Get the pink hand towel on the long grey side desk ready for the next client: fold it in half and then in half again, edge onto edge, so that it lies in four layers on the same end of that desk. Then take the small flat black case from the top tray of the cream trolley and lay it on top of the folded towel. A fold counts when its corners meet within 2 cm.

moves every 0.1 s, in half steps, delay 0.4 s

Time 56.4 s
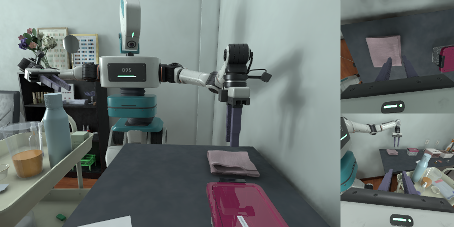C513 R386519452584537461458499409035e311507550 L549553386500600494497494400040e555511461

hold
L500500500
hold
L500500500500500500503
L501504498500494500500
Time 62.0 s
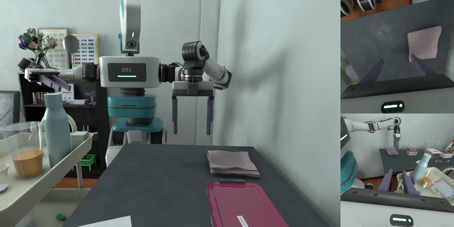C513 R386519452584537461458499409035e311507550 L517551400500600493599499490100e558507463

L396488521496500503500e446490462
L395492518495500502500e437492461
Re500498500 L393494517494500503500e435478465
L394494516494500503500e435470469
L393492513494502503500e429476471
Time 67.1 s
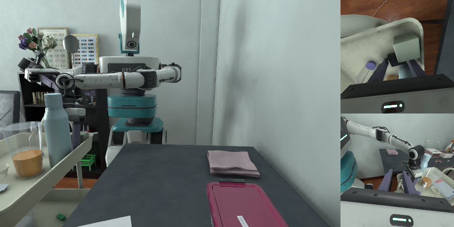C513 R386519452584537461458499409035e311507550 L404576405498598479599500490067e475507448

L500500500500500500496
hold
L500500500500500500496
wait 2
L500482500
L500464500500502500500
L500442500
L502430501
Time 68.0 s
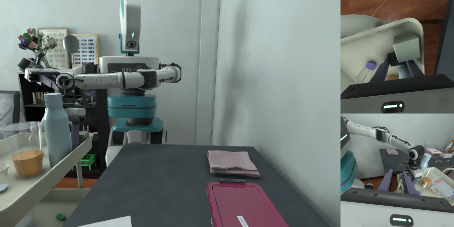C513 R386519452584537461458499409035e311507550 L404576405498598479599500490059e475507448

L502422501
L506424501e502452501
L526434514e530458491
L553448528
L577466539
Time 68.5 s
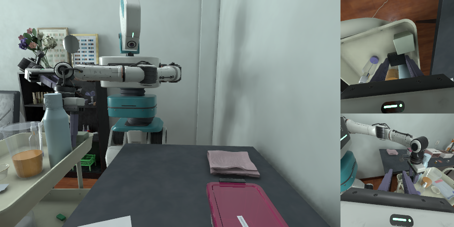C513 R386519452584537461458499409035e311507550 L404564405498598479599500489059e476502447

L590484544
L598496537
L604500526
L606502514e601504502
L606506502e597506509
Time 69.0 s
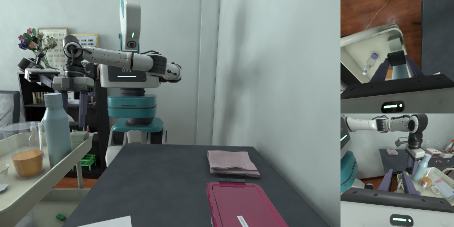C513 R386519452584537461458499409035e311507550 L415548410497598478599500489059e488493444

L605510495e598510516
L605510491e592510522
L604510483
L604510479501500498500
L604510476
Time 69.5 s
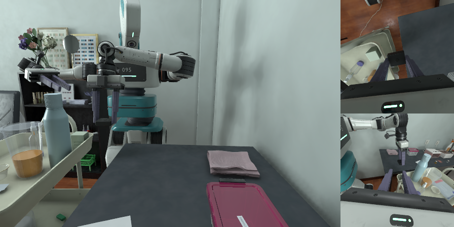C513 R386519452584537461458499409035e311507550 L442547415497598478599500489059e517495443

L603510478
L601510477
L602510475e560504544
L602510475e559500547
L601510477
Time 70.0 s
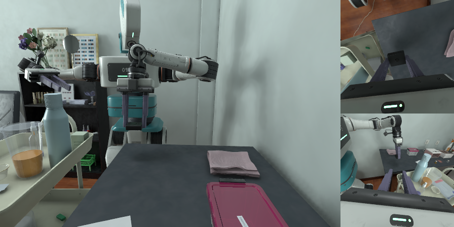C513 R386519452584537461458499409035e311507550 L474551410497598479599500489059e546500453

L601510477
L604510476
L604510476
L602510475
L602510475
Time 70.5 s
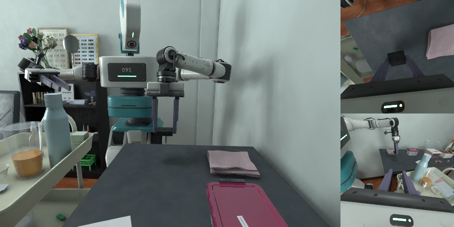C513 R386519452584537461458499409035e311507550 L502553403497598479599500489059e561501466

L602510475
L601510477e516494520
L601512477
L595516479
L583526481
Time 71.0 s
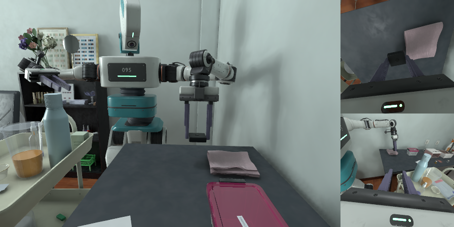C513 R386519452584537461458499409035e311507550 L527556397497598480599500489059e568503474

L555540486
L526552494
L508548498
L500534500
L500518500
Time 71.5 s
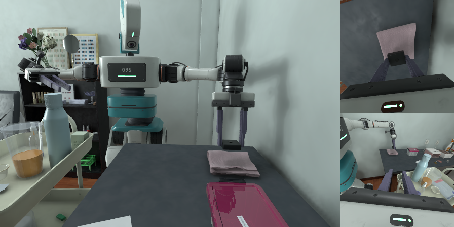C513 R386519452584537461458499409035e311507550 L555562391497598480599501489059e571504478

hold
hold
hold
L497504501
L497510501
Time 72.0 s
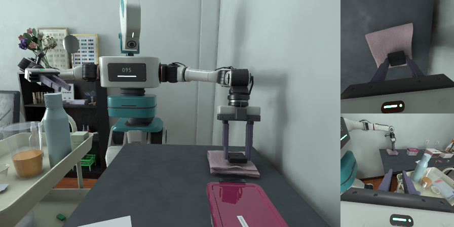C513 R386519452584537461458499409035e311507550 L557571390498598479599500489059e571507478

L498514499
L498512499
L500506500
L500502500500500500517
hold
hold
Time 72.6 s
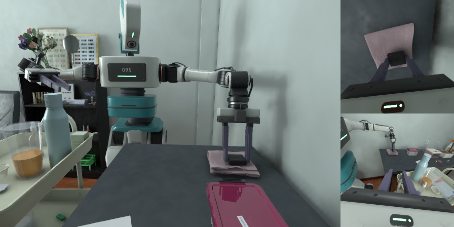C513 R386519452584537461458499409035e311507550 L556573390498598479599500489059e571507478

hold
hold
hold
hold
hold
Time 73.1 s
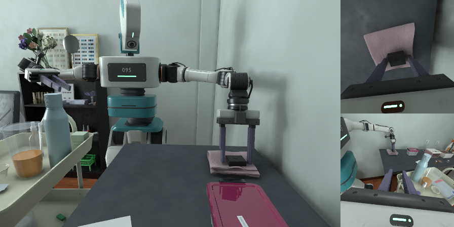C513 R386519452584537461458499409035e311507550 L556574390498598479599500489076e570507478

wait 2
L500498500
L502484501
L501466503
L499446502
L499434506
L501426519
L502424535e515474522
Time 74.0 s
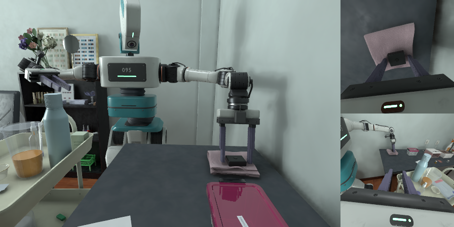C513 R386519452584537461458499409035e311507550 L556571390498598479599500489076e571506479

L502424551e518474535
L503426563e521482541
L504434561e518486539
L502444551
L501460537
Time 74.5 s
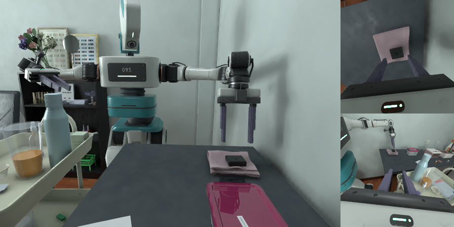C513 R386519452584537461458499409035e311507550 L556555395498598479599500489076e572502481

L500474525
L500488513
L501496503
hold
hold
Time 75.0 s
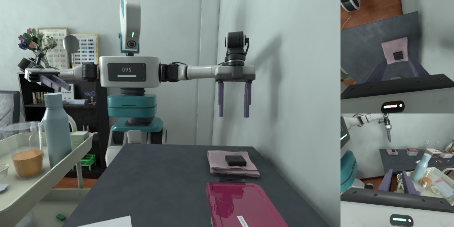C513 R386519452584537461458499409035e311507550 L557538409498598479599500489076e577498491

hold
hold
hold
hold
hold
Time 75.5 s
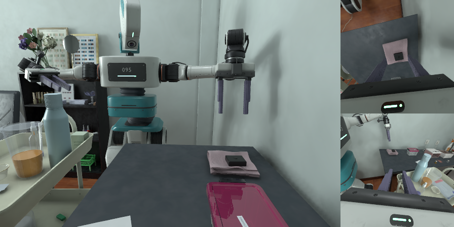C513 R386519452584537461458499409035e311507550 L557536410498598479599500489076e577498492

hold
hold
hold
hold
hold
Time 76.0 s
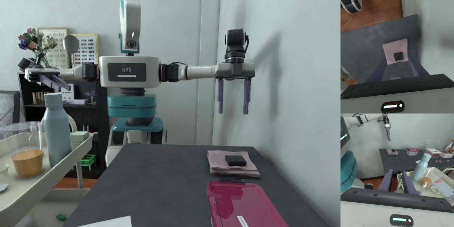C513 R386519452584537461458499409035e311507550 L557536410498598479599500489076e577498492

done
